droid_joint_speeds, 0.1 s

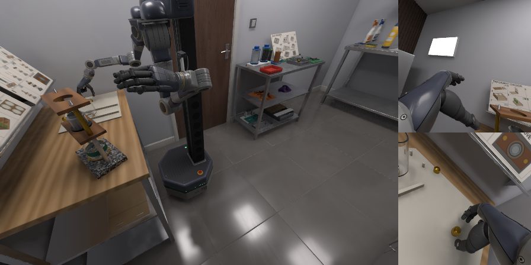R joints 64 52 -70 63 62 -53 -24, 575 -410 909, 1 0 -100, 98 21 1, 51, tips 15 14 125, 24 80 126, 6 80 126, -10 40 66, -21 39 60. L joints 88 11 20 113 101 -93 -10, 239 476 1221, 92 -28 -26, -38 -63 -67, 96, tips 15 12 123, 21 -106 124, 4 -106 125, -13 -107 122, -28 -104 102. Torso joints 684. Base. Camera 234 972 1385, -30 -72 -62, -91 42 -5

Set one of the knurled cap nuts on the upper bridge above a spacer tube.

[-0.04, -0.02, 0.01, -0.06, 0.00, 0.04, -0.03, 0.53, -0.009, -0.085, 0.000, 0.010, 0.003, 0.001, 0.000, -0.006, 0.010, 0.001, -0.002, 0.014, 0.009, -0.001, 0.001, 0.00, 0.00, 0.00, 0.00, 0.00, 0.00, 0.00, 0.00, 0.000, 0.000, 0.000, 0.000, 0.000, 0.000, 0.000, 0.000, 0.000, 0.000, 0.000, 0.000, 0.000, 0.000, 0.000, 0.000, 0.000, 0.000, 0.00]
